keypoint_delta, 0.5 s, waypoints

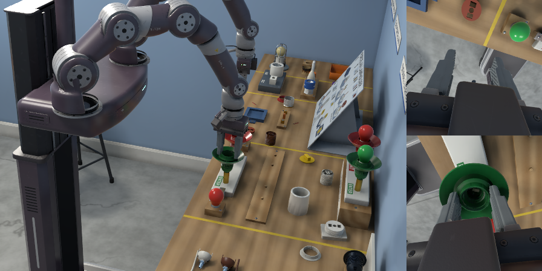R 126 861 1509, 0 100 -1, 92 0 -38, 45. L 183 803 1877, 0 100 0, -11 0 -99, 54. Base. Camera 1792, 3 47 88, 100 -5 0

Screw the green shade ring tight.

R501499499561500537437501466 L500500500 B500500500
